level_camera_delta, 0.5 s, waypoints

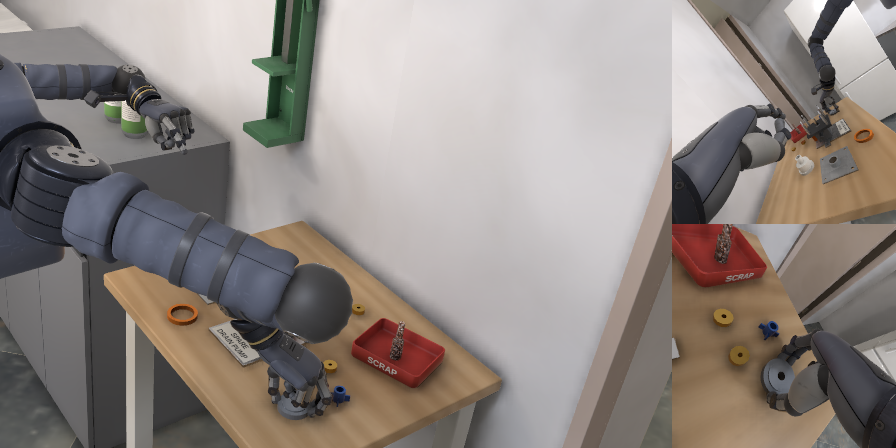R 48 943 1041, 0 100 0, 97 0 -24, 47, tips 15 16 125, 24 77 125, 6 78 125, -10 40 62, -21 40 55. L -231 758 1515, 43 77 -47, -52 64 57, 0, tips 32 -78 95, 29 -109 121, 6 -40 64, -10 -38 59, -22 -37 55. Camera 958, 6 50 86, 99 -12 0

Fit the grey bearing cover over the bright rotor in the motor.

R500466500500500500485t500514498i499493499m500491499r500501496l500501496 L500500500t500499499i500499501m500500500r500500500l500500500
